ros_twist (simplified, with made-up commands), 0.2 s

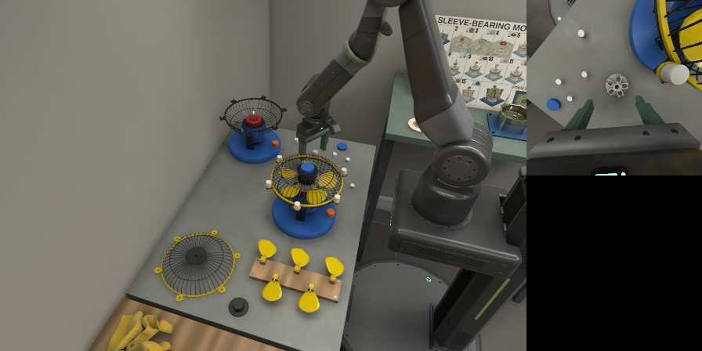R 435 -128 91, 0 -1 -100, 59 81 0, 76. Base. Camera 287 779 862, 24 -68 -69, -95 -31 -2

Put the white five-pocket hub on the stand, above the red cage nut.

twist: {linear: {x: -0.010, y: 0.041, z: -0.123}, angular: {x: 0.00, y: 0.00, z: 0.07}}
gripper: {position: 0.076}
cmd_vel: {linear: {x: 0.000, y: 0.000}, angular: {z: 0.00}}
